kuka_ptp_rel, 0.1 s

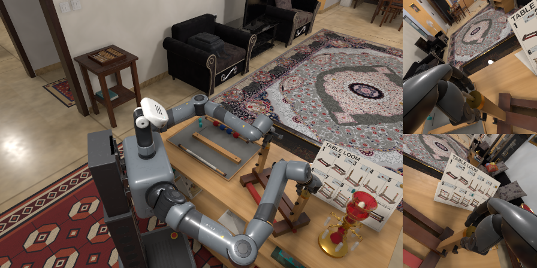R joints 60 69 -42 102 66 -76 40, 661 -261 292, -1 0 -100, 100 7 -1, 26, tips 17 26 123, 25 65 124, 6 72 125, -14 43 56. L joints 90 38 -71 89 61 -105 105, 655 57 294, 0 1 -100, -75 -66 0, 41, tips 16 -15 123, 26 -73 124, 6 -72 124, -13 -41 66. Torso joints 571. Base. Camera 4 -766 1223, 25 70 -66, 95 -32 2

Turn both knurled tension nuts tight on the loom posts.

R: PTP_REL {A1 0.03, A2 -0.09, A3 -0.06, A4 -0.11, A5 -0.04, A6 0.01, A7 -0.03}
R: GRIP(11.5)
R: SET_thumb({thumb_x 1.1, thumb_y 0.8, thumb_z -0.9})
R: SET_index({index_x -0.9, index_y -5.6, index_z -2.3})
R: SET_middle({middle_x 0.0, middle_y 1.0, middle_z 0.1})
L: PTP_REL {A1 0.10, A2 0.03, A3 -0.12, A4 0.14, A5 0.07, A6 -0.19, A7 0.91}
L: GRIP(3.4)
L: SET_thumb({thumb_x 1.7, thumb_y -10.0, thumb_z -4.1})
L: SET_index({index_x -0.8, index_y 5.0, index_z -2.0})
L: SET_middle({middle_x 0.0, middle_y 4.9, middle_z -2.2})
